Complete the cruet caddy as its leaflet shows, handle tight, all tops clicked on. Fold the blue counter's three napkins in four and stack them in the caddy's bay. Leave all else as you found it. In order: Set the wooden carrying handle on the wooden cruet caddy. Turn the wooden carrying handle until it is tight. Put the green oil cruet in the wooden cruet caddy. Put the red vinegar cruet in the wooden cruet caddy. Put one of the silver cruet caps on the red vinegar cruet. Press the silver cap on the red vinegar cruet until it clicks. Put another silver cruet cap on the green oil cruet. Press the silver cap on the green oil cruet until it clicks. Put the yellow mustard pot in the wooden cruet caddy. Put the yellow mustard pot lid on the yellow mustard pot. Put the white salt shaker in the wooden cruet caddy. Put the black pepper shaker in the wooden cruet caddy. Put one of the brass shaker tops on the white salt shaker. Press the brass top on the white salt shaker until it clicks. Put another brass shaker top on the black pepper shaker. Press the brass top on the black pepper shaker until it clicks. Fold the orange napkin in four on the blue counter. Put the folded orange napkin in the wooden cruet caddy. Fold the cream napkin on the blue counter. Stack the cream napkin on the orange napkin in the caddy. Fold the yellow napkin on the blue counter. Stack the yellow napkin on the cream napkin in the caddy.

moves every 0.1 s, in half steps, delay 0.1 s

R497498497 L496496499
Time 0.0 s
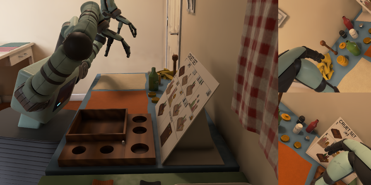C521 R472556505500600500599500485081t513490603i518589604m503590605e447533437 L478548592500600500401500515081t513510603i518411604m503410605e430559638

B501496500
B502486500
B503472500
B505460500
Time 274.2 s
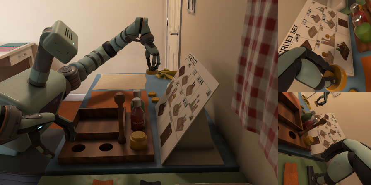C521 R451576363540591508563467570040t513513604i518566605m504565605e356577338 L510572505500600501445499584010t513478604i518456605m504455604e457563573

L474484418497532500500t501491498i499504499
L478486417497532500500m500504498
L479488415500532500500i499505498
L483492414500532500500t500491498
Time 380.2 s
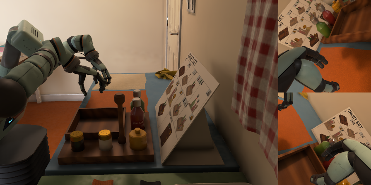C521 R454580461507600500596493529046t513510604i518569605m504568605e421548383 L453590516500600500413500549046t513490605i518431605m504431605e399558594

R531522583503520508500 L529502565501466499500
R529532576503520506500 L529506565500468500500
R529544570503520506500 L530512566500468500500
R528558560501518504500 L529526565501470499500
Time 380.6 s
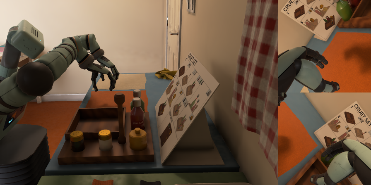C521 R461586479501600499599499513046t513510604i518569605m504568605e429547404 L460592531500600499403500525046t513490605i518431605m504431605e394560597

R526566551501514501500 L528538563501470499500
R520568539503512500500 L522548555501474499500
R516566530503510500500 L516554544501482499500
R510558518 L510552530500488500500
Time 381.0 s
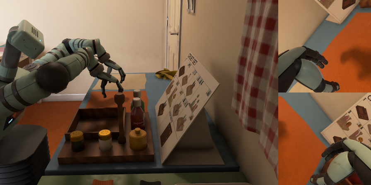C521 R466601491499600499600501502046t513510604i518569605m504568605e433553416 L466602544500600499400500505046t513490605i518431605m504431605e390564600

R503550508501502499500 L506546517500492500500
R500540500 L501536504
R497530497 L499528499e508502497
R497520497 L497518497
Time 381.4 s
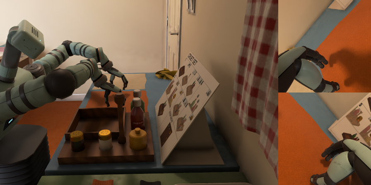C521 R468612493500600500600500500046t513510604i518569605m504568605e435558418 L468612548500600499400500500046t513490605i518431605m504431605e390565601

R497514497 L497510497
R499512499 L499510499
R499508499 L499508499
L499502499
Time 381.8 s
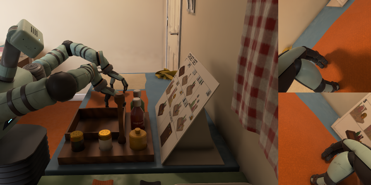C521 R468616493500600500600500501046t513510604i518569605m504568605e436560418 L468616548500600499400500500046t513490605i518431605m504431605e391566601

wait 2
R499498499
L499498499
R499500499 L499500499m499500500
hold
L499502499
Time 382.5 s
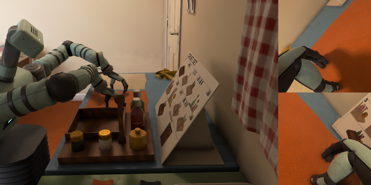C521 R468616493500600500600500501046t513510604i518569605m504568605e436560418 L468616548500600500400500500046t513490605i518431605m503431605e391566601

Rm500501500
Lt500500499
hold
Rt500503500i500497500m500498500 Lt500498499i500503500m500503500
Rt500505500i500495500m500496500 Lt500495500i500505500m500505500
Lt500495500
Rt500505500i500495500m500495500 Lt500495500i500505500m500505500
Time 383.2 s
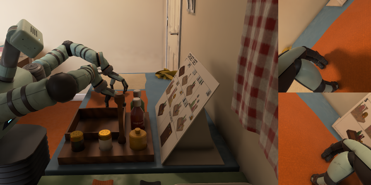C521 R468616493500600500600500501040t513513604i518565605m504566605e436561419 L468616548501600500400501500040t513487604i518434605m503435605e391566601

Rt500504500i500495500m500496500 Lt500496500i500505500m500504500
Rt500504500m500496500 Lt500496500i500505500m500504500
Rt500504500i500496500m500496500 Li500505500m500504500
Rt500504500i500496500m500496500 Lt500497500i500505500m500504500
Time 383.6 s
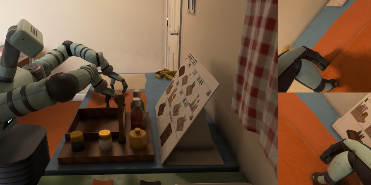C521 R468616493500600500600500501032t513516604i518561605m504561605e436561419 L468616548501600499400501500032t513483604i518438605m503440605e391566601

Rt500504500i500496500m500496500 Lt500497500i500505500m500504500
Rt500504500i500496500m500496500 Lt500497500i500505500m500504500
Rt500504500i500496500m500496500 Lt500496500i500505500m500504500
Rt500504500i500495500m500496500 Li500505500m500504500
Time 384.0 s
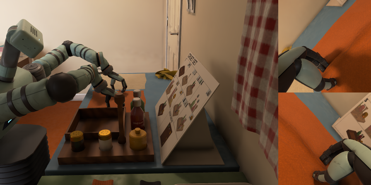C521 R468616493500600500600500501024t512520604i518556605m504556605e436561419 L468616548501600499400501500024t513480604i518443605m503444605e391566601

Rt500505500i500495500m500496500 Lt500496500i500505500m500504500
Rt500505500i500495500m500496500 Lt500496500i500505500m500504500
Rt500505500i500495500m500496500 Li500505500m500505500
Rt500505500i500495500m500496500 Lt499496500i500505500m500505500
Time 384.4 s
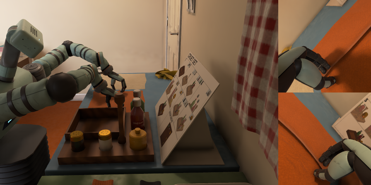C521 R468616493500600500600500501014t512524605i518551605m504551605e436561419 L468616548500600499400500500015t513477604i518449605m503449605e391566601

Rt500505500i500495500m500496500 Lt499496500i500505500m500505500
Rt500505500i500495500m500496500 Lt500496500i500505500m500505500
Rt500505500i500494500m500496500 Lt500496500i500505500m500505500
Rt500505499i500494499m500495500 Lt500496500i500505500m500505500
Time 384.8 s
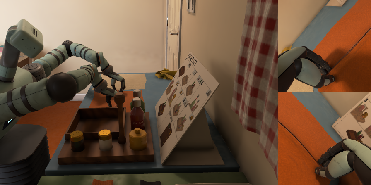C521 R468616493500600500600500501005t513529605i518546606m504547605e436560419 L468616548500600499400500500005t513473604i518455605m503455605e391566601

Rt500506500i500493499m500495500 Lt500495500i500505499m500505500
R499502499i500494498m500495500 Lt500495500i500505499m500505500
Rt500501500m500495500 Lt500494500m500504500
Rt500500499i499497499m500494499 L499502499t500495499m500501499
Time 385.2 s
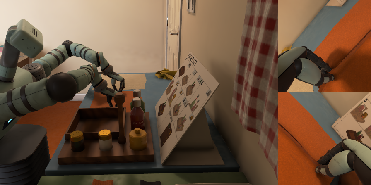C521 R468616493500600500600500501000t512530606i518541605m504544606e436560419 L467616548500600499400500500000t513470605i518457606m503460606e391566601

Rt501509497i499495498m500497498 Lt501487495i499509496m501504497
Rt502518494i498491496m500496497 Lt502479491i498515493m501507496
Rt503525491i498486493m500494496 Lt502477491i497516493m501509496
Rt503526490i498485493
